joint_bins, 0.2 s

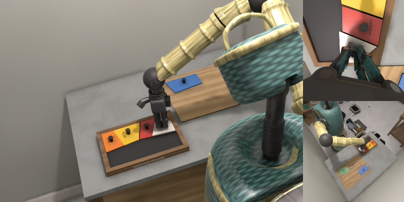R joints 122 13 49 106 -64 -54 8, 670 55 60, 1 0 -100, 91 -42 1, 15. Torso joints 562. Camera -425 404 1129, 74 -22 -64, -39 -91 -14

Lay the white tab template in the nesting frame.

127 127 127 128 127 130 128 1 128
